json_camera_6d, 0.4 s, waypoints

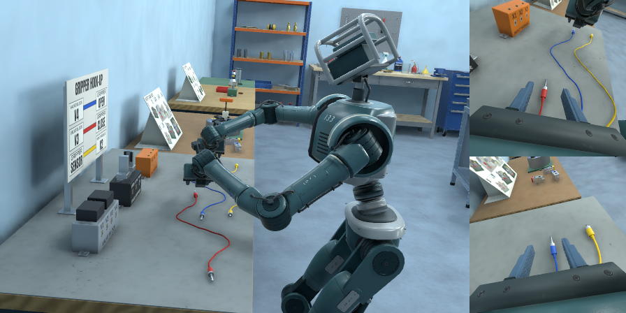R -98 -8 2157, -3 34 94, 100 7 1, 55. L -128 86 1781, -17 34 93, 99 4 17, 55. Base. Camera 608, 7 -96 -25
{"right": {"position": [-0.098, -0.008, 2.157], "rotation": [0.061, -0.938, 0.342, 0.998, 0.068, 0.009], "gripper": 0.055}, "left": {"position": [-0.128, 0.086, 1.781], "rotation": [-0.022, -0.940, 0.340, 0.986, 0.036, 0.165], "gripper": 0.055}, "base": [0.000, 0.000, 0.000]}

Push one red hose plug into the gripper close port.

{"right": {"position": [-0.098, -0.008, 2.157], "rotation": [0.060, -0.938, 0.343, 0.998, 0.067, 0.009], "gripper": 0.055}, "left": {"position": [-0.129, 0.096, 1.787], "rotation": [-0.022, -0.938, 0.347, 0.987, 0.034, 0.156], "gripper": 0.043}, "base": [0.000, 0.000, 0.000]}
